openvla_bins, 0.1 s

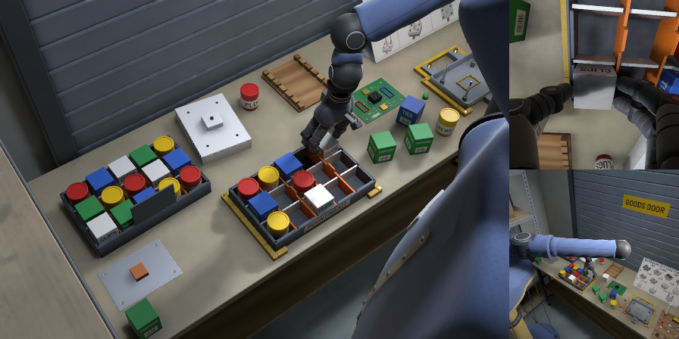R 191 -81 1564, -7 54 84, -81 46 -37, 56, tips 0 -40 176, 15 39 178, -15 39 178. Base. Camera 1268, 0 -61 -79

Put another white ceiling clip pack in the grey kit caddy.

128 128 128 128 128 128 110 128 127 128 128 128 128 128 128 128 128 128 128
